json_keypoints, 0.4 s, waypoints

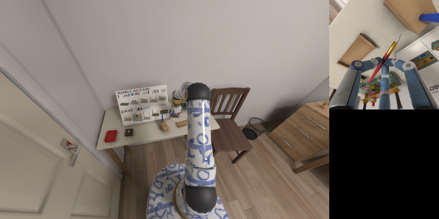R 616 -97 901, 16 -2 -99, 92 36 14, 6, tips 0 -14 146, 8 7 145, -6 7 145. Base. Camera 20 132 1598, 69 -16 -70, -23 -97 0
{"arm": {"points": [596.2, -93.9, 1019.0, 603.3, -101.5, 898.8, 627.7, -92.1, 902.5], "thumb": [0.0, -14.1, 146.4], "index": [8.3, 7.0, 144.6], "middle": [-5.7, 6.6, 144.7]}, "base": [0.0, 0.0, 0.000]}

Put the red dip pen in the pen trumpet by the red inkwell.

{"arm": {"points": [585.0, -138.4, 1068.6, 640.2, -155.2, 962.9, 655.0, -144.2, 970.8], "thumb": [0.0, -8.2, 143.9], "index": [6.7, 3.9, 143.1], "middle": [-3.7, 2.0, 142.6]}}
